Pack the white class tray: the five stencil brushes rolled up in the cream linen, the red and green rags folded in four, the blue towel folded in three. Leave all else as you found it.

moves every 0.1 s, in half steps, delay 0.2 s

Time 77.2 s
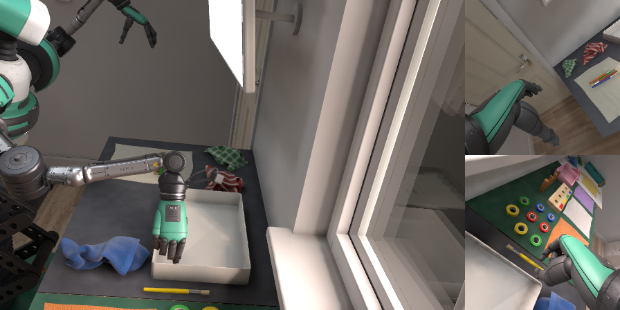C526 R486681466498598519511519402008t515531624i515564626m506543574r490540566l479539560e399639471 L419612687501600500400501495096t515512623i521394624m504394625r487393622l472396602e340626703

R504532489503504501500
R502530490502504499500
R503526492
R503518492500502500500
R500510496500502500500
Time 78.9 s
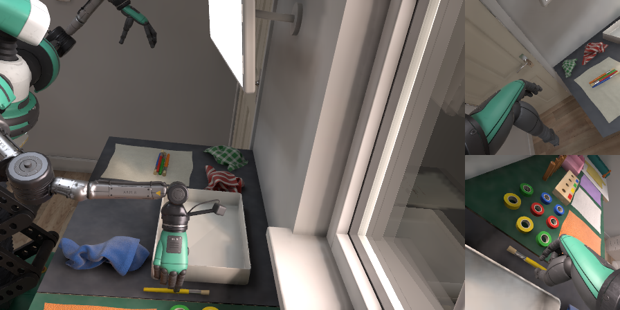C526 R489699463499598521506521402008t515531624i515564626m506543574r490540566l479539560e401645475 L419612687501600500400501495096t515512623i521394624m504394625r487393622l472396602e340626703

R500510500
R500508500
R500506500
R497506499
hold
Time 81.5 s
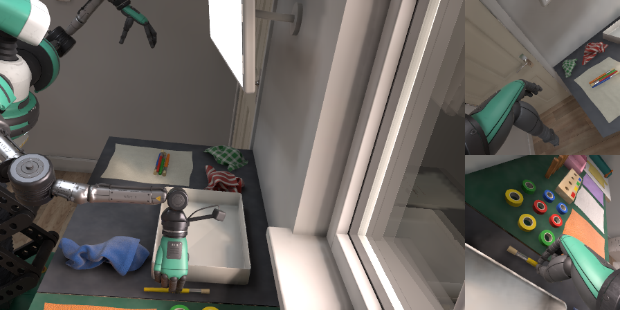C526 R489702463498598521507521402000t516540623i517552624m506544566r490541559l479540554e401646476 L419612687501600500400501495096t515512623i521394624m504394625r487393622l472396602e340626703

R498466501t499499501i500501501m500500509r500499508l500498506e500482491
R497456503500498500500t499501501i500499501
R493444508500496500500t500502501r500499506
R488432512500494500500t500502500i500498500
R487436515500492500500t501506498i501493498m500500499r500500499
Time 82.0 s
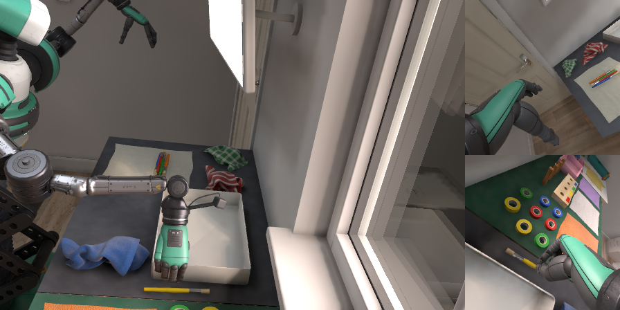C526 R488693463498598521508521402000t515539624i517553626m506544573r490540565l478539559e401643474 L419612687501600500400501495096t515512623i521394624m504394625r487393622l472396602e340626703

R491462509t501510496i502489496m500500497r500500497l501501498
Rt501506498i501495498m500500497l501501497
Rm500500497r500500497
R500500500t501505499m500500497l500500498
R500506500t500503499i500497499m500500498l500500499
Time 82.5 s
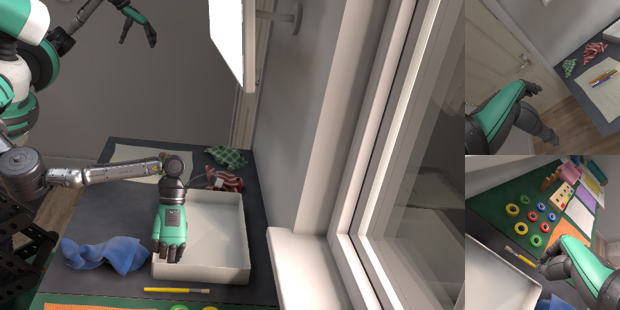C526 R486682465498598520512520403000t515540624i517551625m506544571r490540563l479540557e399640471 L419612687501600500400501495096t515512623i521394624m504394625r487393622l472396602e340626703

R501516497t500502499i500499500m500500502r500500501l500500501
R505526496497502499500t500496499i499506500m500500505r500500503l500499503
R505532496t500496500r500501503
R505536498498502501500t500495500i499507500r500500502l500500502
R505538498t500498500i500503500r500500502
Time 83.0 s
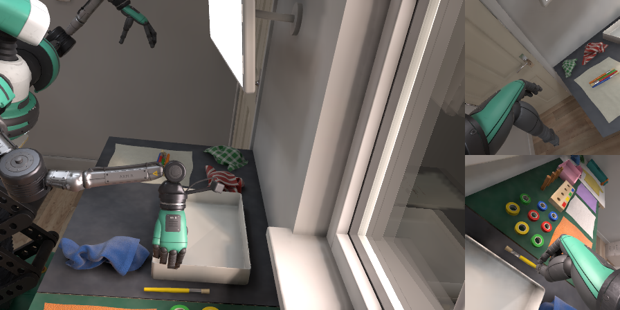C526 R487686465498598519511520403000t515539624i516554626m506544573r490540564l479539558e399641471 L419612687501600500400501495096t515512623i521394624m504394625r487393622l472396602e340626703

R505538496497502499500t500496500i499504500
R505534496t500499501i500501500
R504530498t500495500i499505500
R502526499498502501500
R501522497
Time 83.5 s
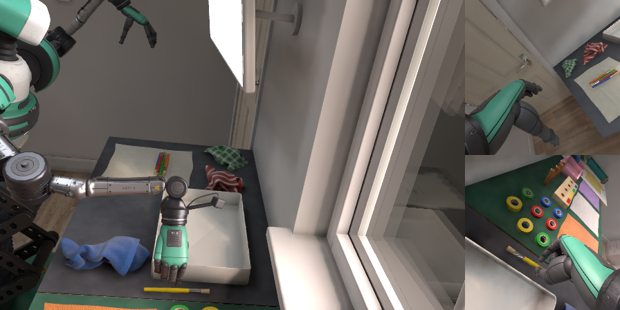C526 R488696464498598518510518402003t515534624i516560625m506544574r490540566l478539559e400644473 L419612687501600500400501495096t515512623i521394624m504394625r487393622l472396602e340626703

R502518499497500499500i500501500
R500514500
R498512501
R500510500
R501508502497500499500
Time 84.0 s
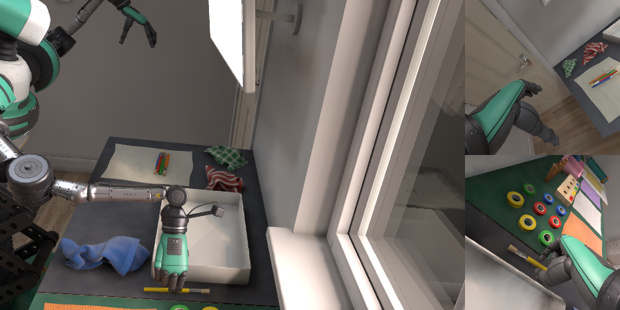C526 R489702463498599517510517402008t515530624i515563625m506544574r490540566l478539559e401646475 L419612687501600500400501495096t515512623i521394624m504394625r487393622l472396602e340626703

R500506500496500500500
R500504500494500501500
R499502498491500500500
R499500498488500497500
R498500496486500498500
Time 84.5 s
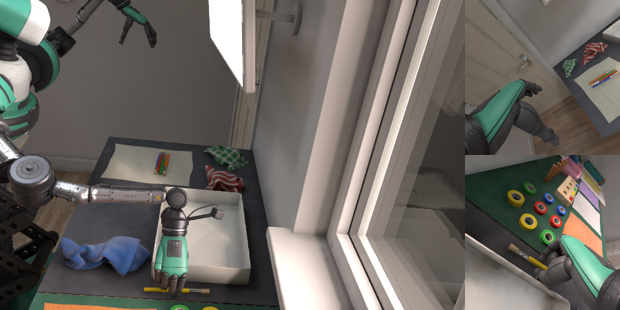C526 R489704463498599513510513401008t515530624i515563625m506544574r490540566l478539559e401647476 L419612687501600500400501495096t515512623i521394624m504394625r487393622l472396602e340626703

R501500497484500499500
R501502497484500499500
R499502498487500500500
R499500498491500500500
hold
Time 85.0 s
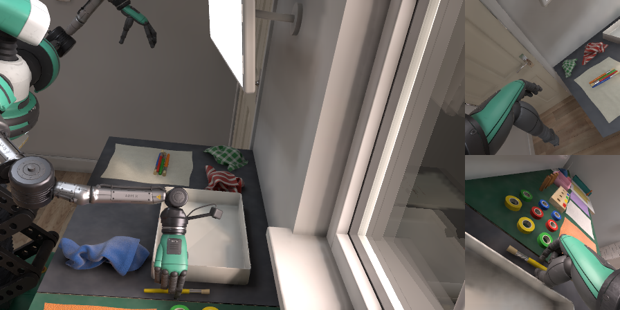C526 R489704462500600499510499400008t515530624i515563625m506544574r490540566l478539559e401648476 L419612687501600500400501495096t515512623i521394624m504394625r487393622l472396602e340626703

Rt501500501
hold
hold
hold
hold
R499502498
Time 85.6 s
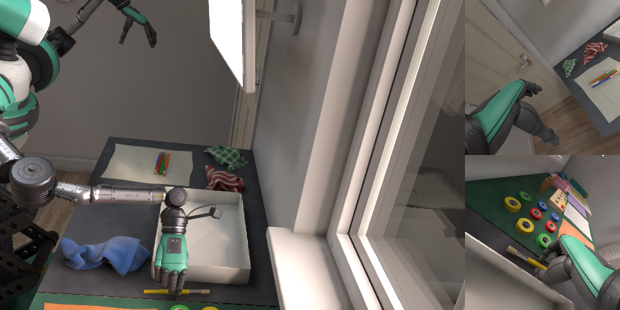C526 R489704462500600496510496401008t515530625i515563625m506544574r490540566l478539559e401648476 L419612687501600500400501495096t515512623i521394624m504394625r487393622l472396602e340626703

hold
hold
R499504498
R499506498
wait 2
Rt500506500i500496500
hold
Rt500507499i501495500
Rt500508499i501495500
Rt500504499i500498500
Rt500506498i500496498m500500499r500500499
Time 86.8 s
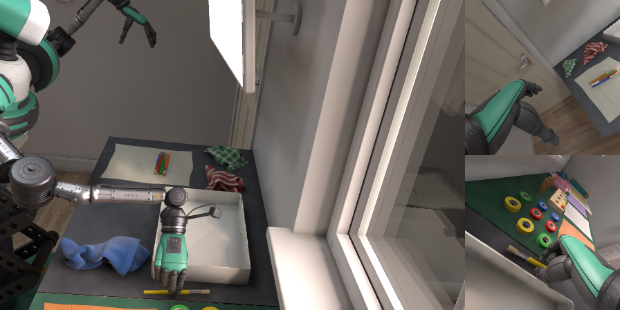C526 R489704462501600497510497401003t515533625i516559626m506544574r490540566l478539559e401648476 L419612687501600500400501495096t515512623i521394624m504394625r487393622l472396602e340626703

Rt501511496i501491496m500500497r500500497l501500498
Ri501492497
Rt501510497m500500497r500500497l501501497
Rm500500497r500500497
Rm500500497l500500498
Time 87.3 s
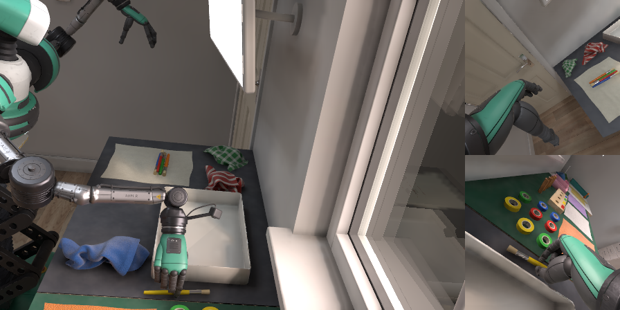C526 R489704462501600497510497401001t515535624i516558625m506544572r490540564l479539557e401649476 L419612687501600500400501495096t515512623i521394624m504394625r487393622l472396602e340626703

Rm500500497r500500497l500500498
hold
R499502498m500500497r500500497l500501498
R499496498
R500490496m500500497r499501498l500501498
R501482497
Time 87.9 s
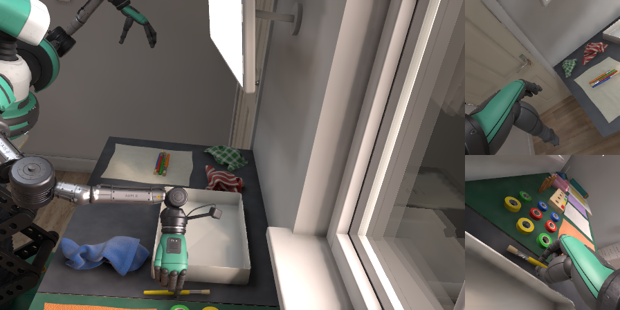C526 R489704462501600497510496401001t515535624i516558625m507544567r491540559l479540553e401649476 L419612687501600500400501495096t515512623i521394624m504394625r487393622l472396602e340626703

R499476498m500501498r500501499
R500474500e499484494
R498466501r500501499l500501499
R495454502502498499500
R491442504503496501500
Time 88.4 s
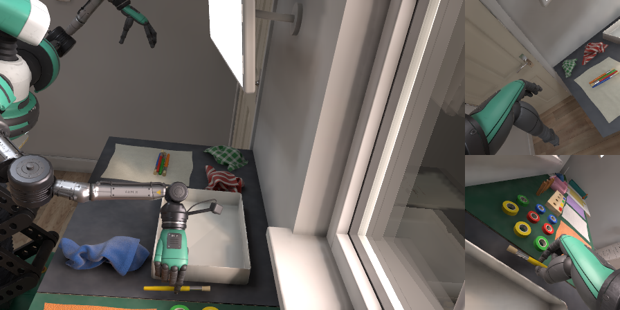C526 R489700461500600496510496401001t515535624i516558625m507545563r490541557l478541552e401646475 L419612687501600500400501495096t515512623i521394624m504394625r487393622l472396602e340625703

R490430507503494501500
R489432509503494501500
R487446510504492500500
R487466515505490502500
R487482519503490503500
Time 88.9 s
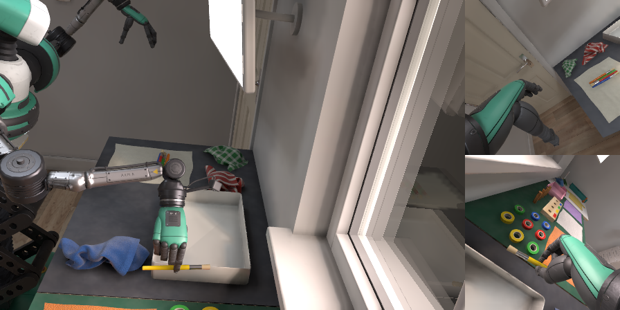C526 R486684463500600498514498401001t515535624i516558625m507545563r490542556l478542551e399641471 L419612687501600500400501495096t515512623i521394624m504394625r487393622l472396602e340625703

R488492527503490501500
R487496534504488500500
R487496543504486500500
R488496551503484503500e496496495
R487496559503482503500
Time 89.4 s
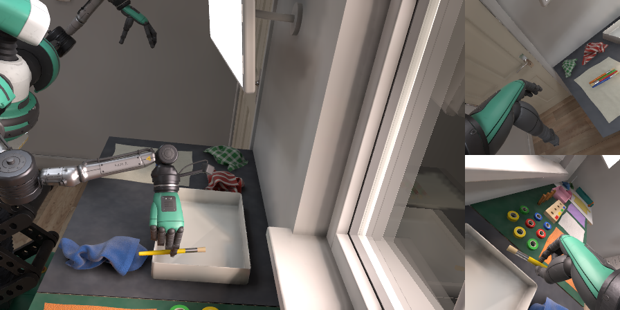C526 R483679470500600502524502403001t515535624i516558625m507545563r490542556l478542551e396641467 L419612687501600500400501495096t515512623i521394624m504394625r487393622l472396602e340626703

R486496566504480500500
R487498572505480502500
R487498576505480502500
R486498581503478503500
R486498585503478503500
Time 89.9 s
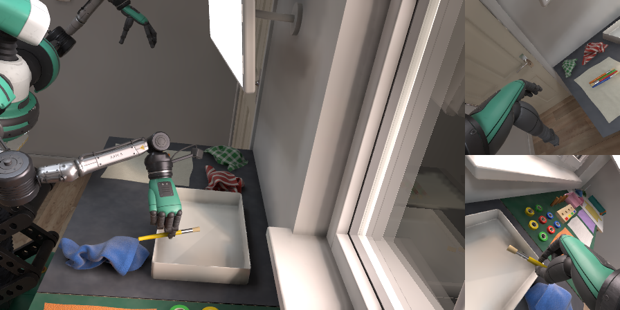C526 R479678486498600505540505408001t515535624i516558625m507545563r490542556l478542551e395641467 L419612687501600500400501495096t515512623i521394624m504394625r487393622l472396602e340625703

R486498590503478503500e516502517
R484498591503476503500
R486496594505476502500
R486498594505476502500
R487498596503476503500
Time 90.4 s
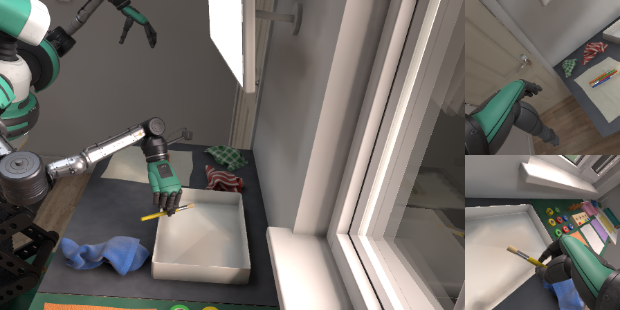C526 R475678509495600507558509419001t515535624i516558625m507545563r490542556l478542551e399643471 L419612687501600500400501495096t515512623i521394624m504394625r487393622l472396602e341626703

R487498596503476503500
R487498596503476503500e527500540
R486500594503476503500
R487498592503476503500
R488500589504478505500
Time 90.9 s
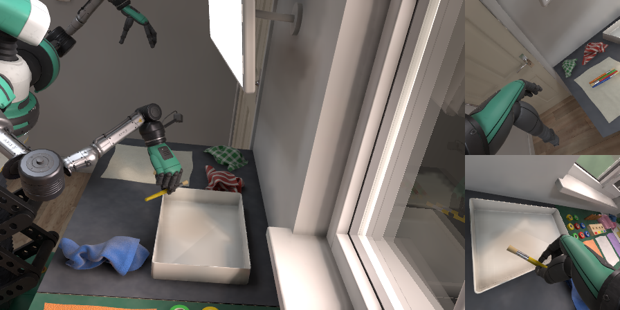C526 R471677536490599508575513435001t515535624i516558625m507545563r490542556l478542551e406645481 L419612687501600500400501495096t515512623i521394624m504394625r487393622l472396602e340625703

R489498586502478504500
R488500585502478504500
R489500582503480503500e520496548
R488502585503480503500e519494551
R489504586502478504500
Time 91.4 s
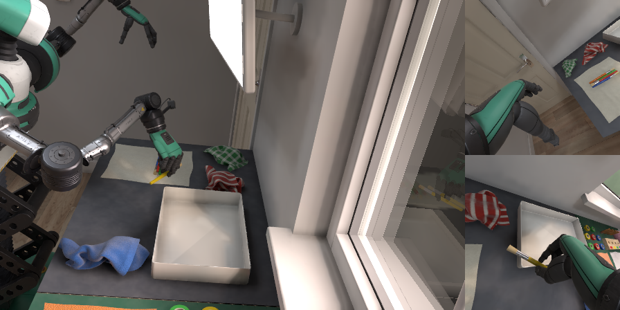C526 R467677560485599508586517452001t515535624i516558625m507545563r490542556l478542551e412646495 L419612687501600500400501495096t515512623i521394624m504394625r487393622l472396602e340625703

R489510591502478504500
R489512597503478503500e512496565
R488516600503478503500e512480565
R488518598502476504500e509480568
R489518595502478504500e502490572
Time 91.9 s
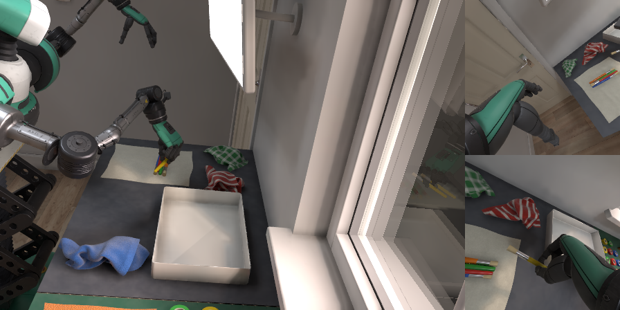C526 R464680587479598506594521473001t515535624i516558625m507545563r490542556l478542551e417643515 L419612687501600500400501495096t515512623i521394624m504394625r487393622l472396602e340625703

R489522591502478504500e497498572
R491522586501480502500e494496569
R491524577501482502500e494484560
R492522565503484501500e495472551
R495520551503488501500e494472540
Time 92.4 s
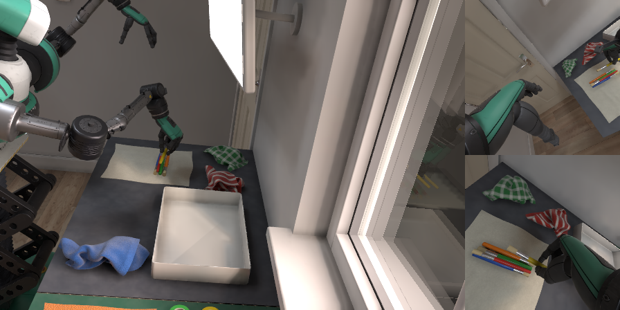C526 R461685609475597502596525490001t515535624i516558625m507545563r490542556l478542551e417642531 L419612687500600500400500495096t515512623i521394624m504394625r487393622l472396602e341626703

R494518536502490499500t502508498i502491497r500501499e495478528
R497518521502492499500e499492516
R501518511e498500510
R501518506500498500500
R500518504500498500500
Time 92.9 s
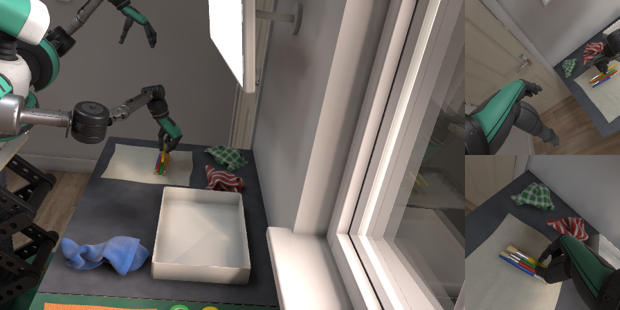C526 R459691621474597499597526502001t516535624i516558625m507545563r490543556l478542551e415636541 L419612687501600500400501495096t515512623i521394624m504394625r487393622l472396602e340625703

R499520503500498500500
R501518502500498500500
R501516502500498500500
R499514503502498499500
R498508501
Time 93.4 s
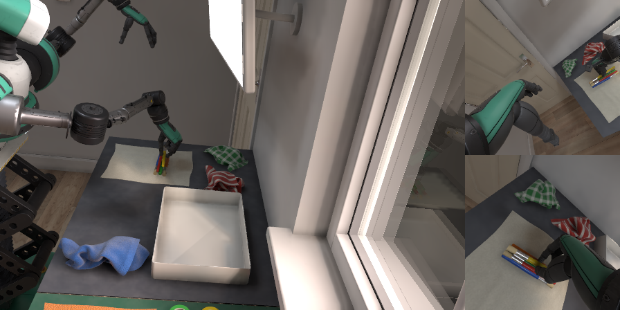C526 R459696623474597499596526503001t516535625i517558625m507545563r490543555l478542551e414638543 L419612687501600500400501495096t515512623i521394624m504394625r487393622l472396602e340625703

hold
R500500500
hold
hold
R500502500500502500500
R502504499500504500500
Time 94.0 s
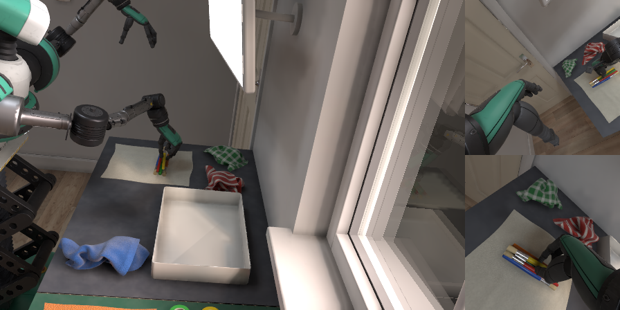C526 R459698623474597499597526505001t516535625i517558625m507545563r490543555l478542551e414639543 L419612687501600500400501495096t515512623i521394624m504394625r487393622l472396602e340625703

R504504498498506501500
R504504498498506501500
hold
hold
hold
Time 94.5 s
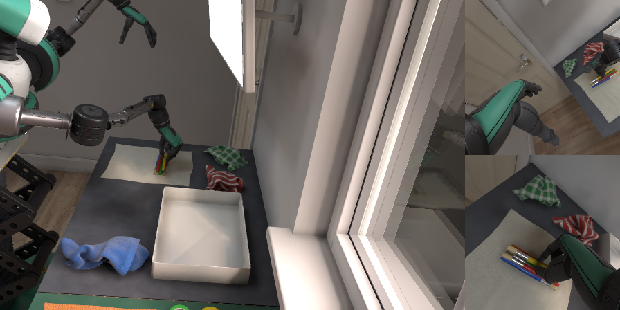C526 R460699623474596500596526500001t516535625i517558625m507545563r490543555l478542551e414639544 L419612687501600500400501495096t515512623i521394624m504394625r487393622l472396602e340625703

hold
hold
R500498500
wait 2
R500498500
hold
Rt501506498i501493498
Rt500502499i500498499
Rt500499500i500501500
Rt500499500i500501500
Rt500498500i500502500
Rt500498500i500502500
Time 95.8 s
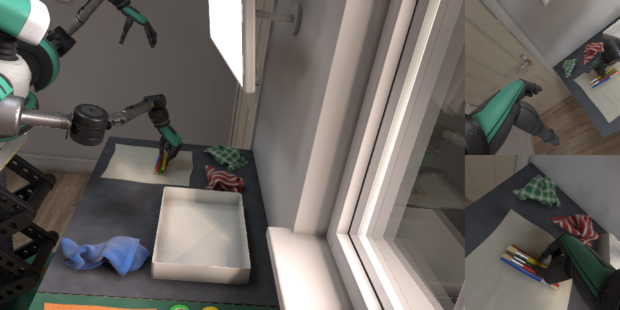C526 R460699623474597500597526500003t516534624i517559625m507545563r490543555l478542551e414639544 L419612687501600500400501495096t515512623i521394624m504394625r487393622l472396602e340625703

Rt500497500i499503500m500498503r500499504l500498503
Rm500499504l500499503
Rm500499507r500498506l501497504
Ri499501500l501499505
Rm500500502r500500502l500500503
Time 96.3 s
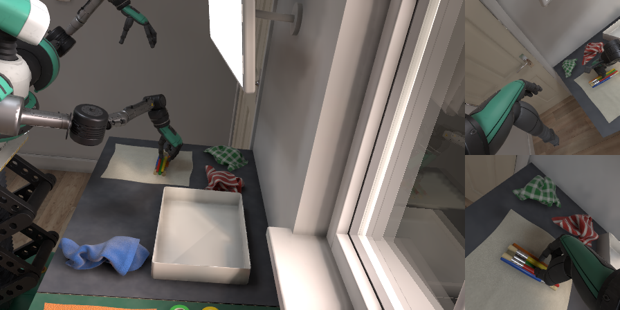C526 R460699623474597500597526500007t515531624i516562625m507544566r490542559l478541553e414639544 L419612687501600500400501495096t515512623i521394624m504394625r487393622l472396602e340625703

Rm499500502r500500502l500500503
Rr500500502
R500498500m500500502
R500490500m500500502r500500502l501500501
R500480500501500497500m500500502
R502472499m500500502l500500501
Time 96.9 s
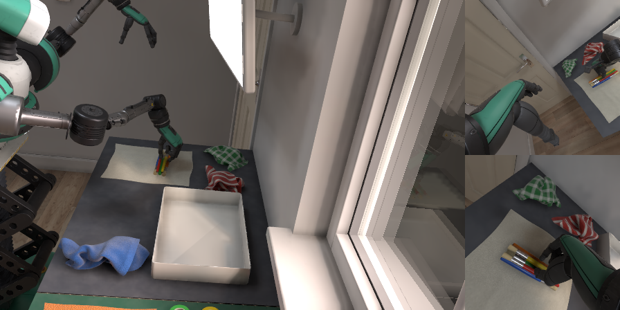C526 R460699623474597500597526500008t515531624i515563625m506543572r490541564l478539559e414639544 L419612687501600500400501495096t515512623i521394624m504394625r487393622l472396602e340625703

R502470499
R503470501
R504472498499498498500t500498500i500502500
R511474486499496494500
R522476470499498489500t500497500i500502500
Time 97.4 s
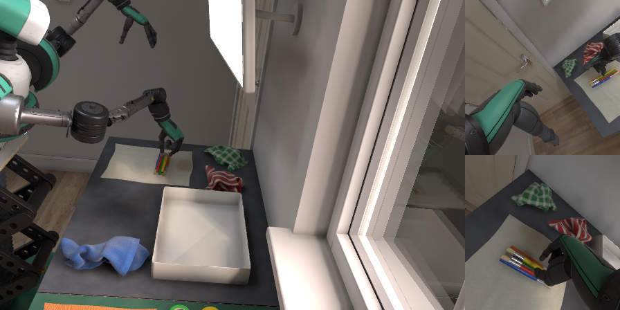C526 R461691623475597500597525501008t515531624i515564625m506543574r490541565l478539560e414636544 L419612687501600500400501495096t515512623i521394624m504394625r487393622l472396602e340625703

R532478450500498487500t500497500i500503500e517486446
R537480437501496484500e519486430
R535482438501496484500t500497500i500503500
R530486449500498487500
R517492470
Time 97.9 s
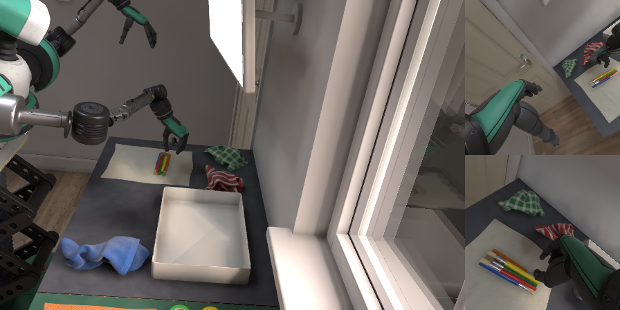C526 R468686613485599499599515503013t515527624i515567625m506544574r490541565l478539560e418633533 L419612687501600500400501495096t515512623i521394624m504394625r487393622l472396602e340626703

hold
hold
hold
hold
Li499500500m500507500r500502500
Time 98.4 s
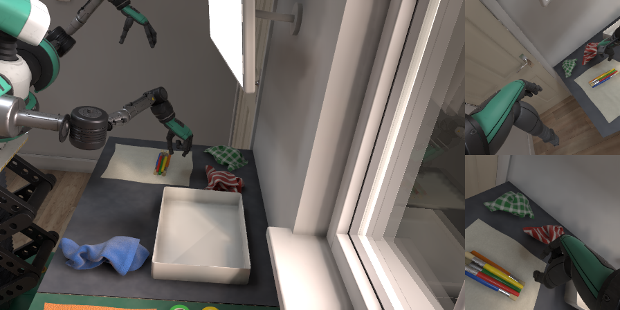C526 R472684606491600500600509504016t515525624i515569625m506544574r490541566l478539560e419633525 L419612687501600500400501495096t515512623i521394624m504394625r487393622l472396602e340626703

Li497500500m500533494r500520501l501508504
Li495500500m501555473r501551487l503537506
Lm502549457r502561457l507561486
Li497500500m502525462r502539448l506551460
Lm501507480r502513465l504524457
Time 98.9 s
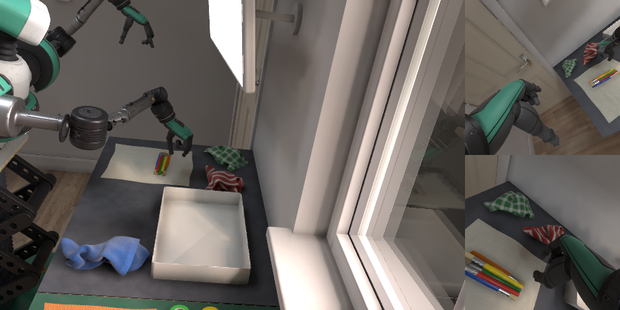C526 R472684606491600500599509504016t515525624i515569625m506544574r490541566l478539560e419633525 L419612687501600500400501495078t515512623i517395624m505442607r488435615l474423609e340626703

Lm500502493r501501488l500503472
Lm500501495l500500492
L502502499t500498501i500502501m500500496r500499496l500499496
R502500499 L512514492
R503500497502500499500 L522528486498500501500i500504501
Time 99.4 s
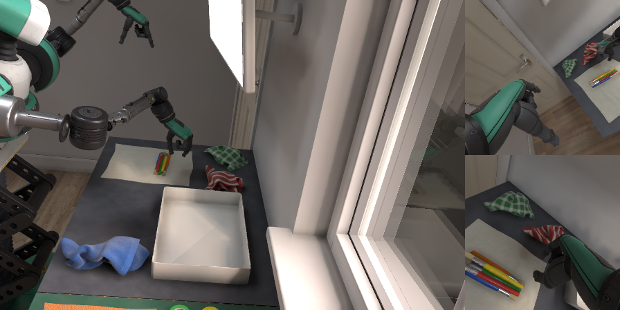C526 R472684606491600500599509504016t515525624i515569625m506544574r490541566l478539560e419633525 L419612687501600500400501495071t515512623i515395624m506457576r490460569l479462562e340626703

R503502497 L531536481496500500500t500496501i500503501
R504502494504500498500 L537540479t500487503i500510502m500500498r500500498l500500498
L538542476497500499500t500495501i500501500m501500500r500501500l500501500
R502500495502500499500 L541544475496500500500t500490502i500508502m500500499r500500499l500500499
R502500495502500499500 L543548474496500500500t500505499i500497499m500500501r500500501l501500501
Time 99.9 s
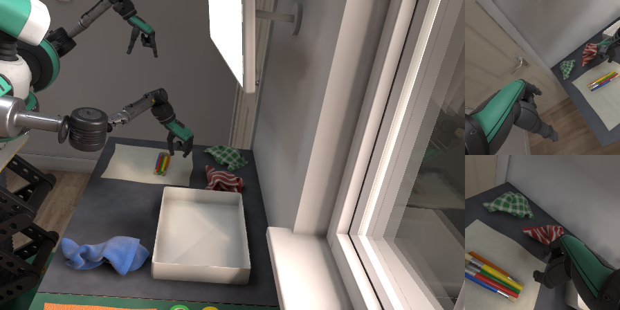C526 R473685605492600501600508504016t515525624i515569625m506544574r490541566l478539560e419633524 L427621682500600498400500495056t515503626i515406627m506456573r490460565l478461559e341626703

R504502494504500498500 L545550473495500498500t500501499i500499499
R504502494504500498500 L548552471495500498500t500502498l500500501
R504500494504500498500t500501500 L550554470t500497499i500501499
R504500494 L550556470495500498500i500503499
R504502494504500500500 L548556471495500498500t500496500i500503500
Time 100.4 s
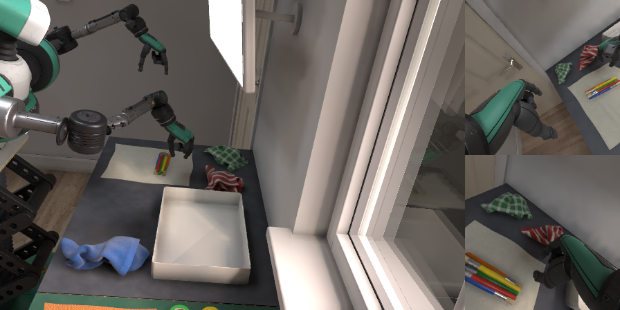C526 R474685604493600504600507505016t515525624i515569625m506544574r490541566l478539560e419634522 L439634675500600494400500495056t515502625i515405626m506456574r490460566l479461560e343624703

R504502494 L548556471495498498500t500496500i500505500
R504502494504500498500t500501500 L550556470495498498500t500496500i500505500
R504502494t499500500i500499500 L550556470495500498500t500496500i500504500
R504502494504500498500 L548556471495500498500t500496500i500505500
R504502494 L545556473t500496500i500505500e541478488
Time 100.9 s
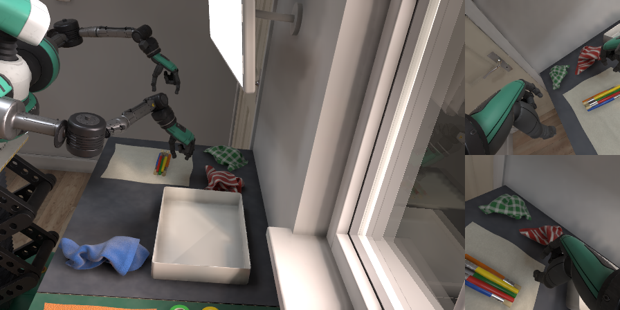C526 R475686603494600507600506505015t515526624i515569625m506544574r490541566l478539560e419635519 L453650667500599490400500495047t515496625i515412625m506456574r490460566l478461560e349616702

R504504494504500498500 L543554474497500499500t500496500i500505500e543484487
R504504494 L539552475495500498500t500496500i500505500
R504504494504502500500 L538550476t500494500i500505500
R504502494504500500500 L534550478497498497500t500496500i500504500
R504502494504500498500t501501500 L531548481496500500500t500497500i500505500
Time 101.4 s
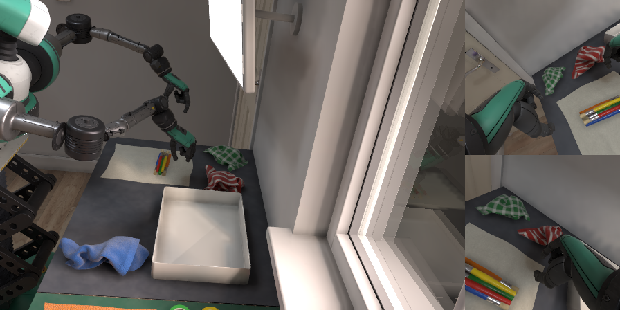C526 R476687601495599510600505505015t515526624i516568625m506543574r490541566l478539560e419636517 L465665659500599486400500496037t515490625i515420625m506456574r490460566l478461560e361609698

R505504496504500498500 L526544484496500500500t500497500
R505506496504500498500 L520540486t500496500i500504500
R505506496504500498500 L517540488t500496500
R503508497504500498500 L515540489497500497500t500496500i500503500
R503510497504500498500i500499500 L510540489t500495500
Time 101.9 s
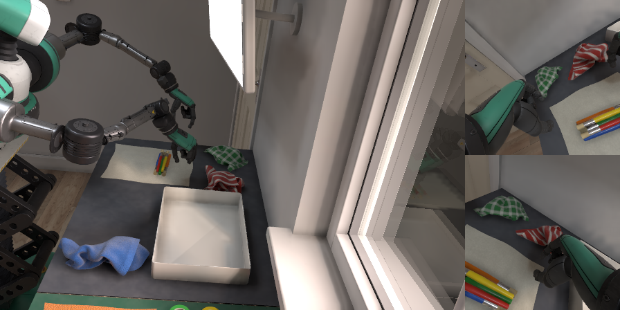C526 R478688600496599514600504505014t515527624i516568625m506543574r490541566l478539560e418637514 L472677654500599483400499496028t515484625i515426625m506456574r490460566l478461560e371607694

R505514496504500498500 L509538491t500495500i500504500
R504516494505500498500 L511536491t500495500
R504516494e498504490 L509536491497498499500t500492498i500509498m500500499r500500499l500500499
R505516496504500498500 L507534492t501481495i502519495m500500497r500500497l501500497
R505514498504500498500 L506530495t499497500i499501500m500500501r499500500l501500500
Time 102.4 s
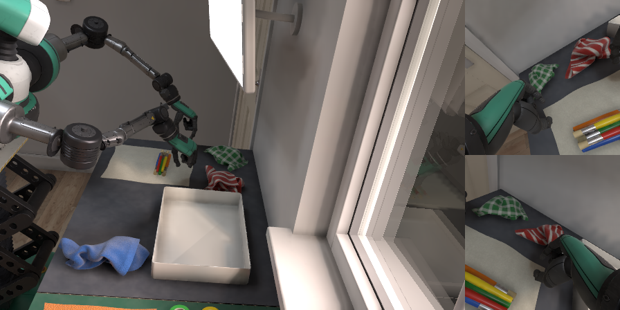C526 R479692599497598518600502505014t515527624i516567625m506543574r490541566l478539560e418640512 L476688651501598481400500496018t515477625i516431625m506456574r490460566l478461560e378609691

R503514497504500498500 L506528493498500501500t500499500i500500501m500500501
R503510497504500498500 L506522495t499507502i498492502m500500502r500500502
L503510497i499496501
Lt500503501
hold
